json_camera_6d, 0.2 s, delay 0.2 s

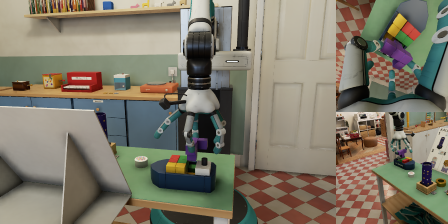R 84 83 732, 2 97 24, 52 -22 83, 83, tips 0 -44 145, 111 -37 129, 28 40 148, -32 44 147, -57 -18 147. Camera 379, -2 -97 -24
{"arm": {"position": [0.084, 0.083, 0.732], "rotation": [-0.855, -0.104, 0.507, 0.517, -0.218, 0.828], "gripper": 0.083, "thumb": [0.000, -0.044, 0.145], "index": [0.111, -0.037, 0.129], "middle": [0.028, 0.040, 0.148], "ring": [-0.032, 0.044, 0.147], "little": [-0.057, -0.018, 0.147]}}

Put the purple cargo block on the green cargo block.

{"arm": {"position": [0.083, 0.084, 0.730], "rotation": [-0.856, -0.113, 0.505, 0.517, -0.243, 0.821], "gripper": 0.068, "thumb": [0.000, -0.038, 0.144], "index": [0.112, -0.037, 0.130], "middle": [0.025, 0.033, 0.148], "ring": [-0.032, 0.044, 0.147], "little": [-0.057, -0.018, 0.147]}}
